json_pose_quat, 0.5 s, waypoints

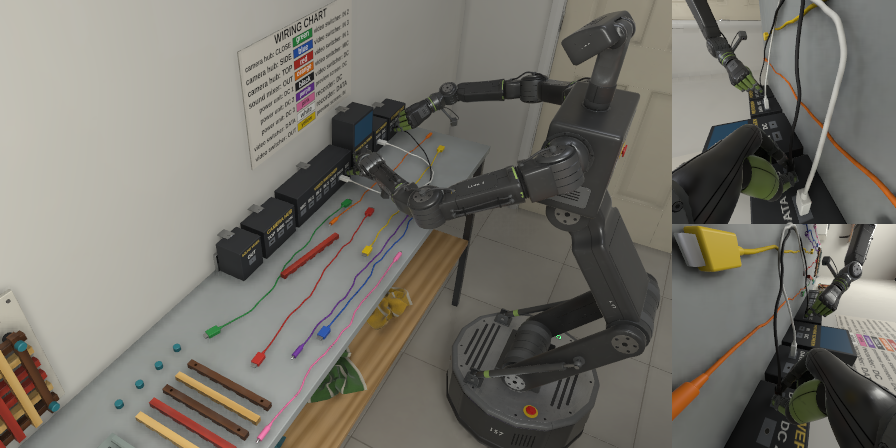R 682 -271 892, 82 6 -57, -7 100 1, 0, tips 17 37 124, 16 57 126, 7 46 63, -10 43 56, -22 42 51. L 686 68 892, 81 -7 -58, 9 100 0, 0, tips 18 -36 124, 17 -56 126, 6 -45 63, -10 -43 56, -22 -42 51. Base. Camera -96 1438 1911, 41 -67 -62, -86 -52 -1
{"right": {"position": [0.682, -0.271, 0.892], "rotation": [0.462, -0.032, 0.886, 0.020], "gripper": 0.000, "thumb": [0.017, 0.037, 0.124], "index": [0.016, 0.057, 0.126], "middle": [0.007, 0.046, 0.063], "ring": [-0.010, 0.043, 0.056], "little": [-0.022, 0.042, 0.051]}, "left": {"position": [0.686, 0.068, 0.892], "rotation": [0.457, 0.037, 0.889, -0.022], "gripper": 0.000, "thumb": [0.018, -0.036, 0.124], "index": [0.017, -0.056, 0.126], "middle": [0.006, -0.045, 0.063], "ring": [-0.010, -0.043, 0.056], "little": [-0.022, -0.042, 0.051]}, "base": [0.000, 0.000, 0.000]}

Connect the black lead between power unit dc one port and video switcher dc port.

{"right": {"position": [0.680, -0.271, 0.890], "rotation": [0.464, -0.030, 0.885, 0.019], "thumb": [0.018, 0.064, 0.112], "index": [0.022, 0.029, 0.112], "middle": [0.007, 0.045, 0.063], "ring": [-0.010, 0.042, 0.056]}, "left": {"position": [0.682, 0.066, 0.891], "rotation": [0.460, 0.036, 0.887, -0.021], "thumb": [0.016, -0.064, 0.112], "index": [0.022, -0.027, 0.112], "little": [-0.021, -0.041, 0.051]}}
